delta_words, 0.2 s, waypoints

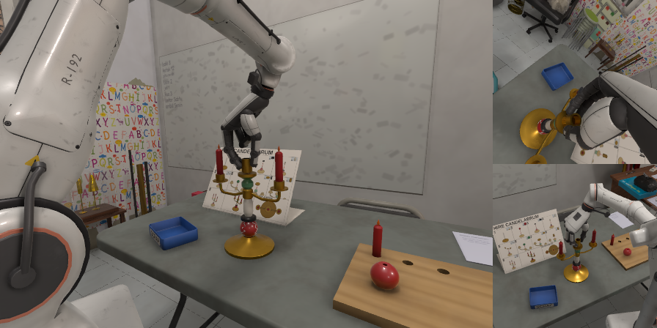R -3 111 721, 16 99 -1, -85 15 51, 21, tips 22 44 177, 34 87 178, 9 87 178, -15 61 79, -31 59 72. Base. Camera 378, 0 16 99, 100 3 0

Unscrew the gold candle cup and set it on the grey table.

R right 0 tipnear 1 ccw 21 tipleft 1 close 15t500513496i499494498m500494498r500501500l501500500 B500500500
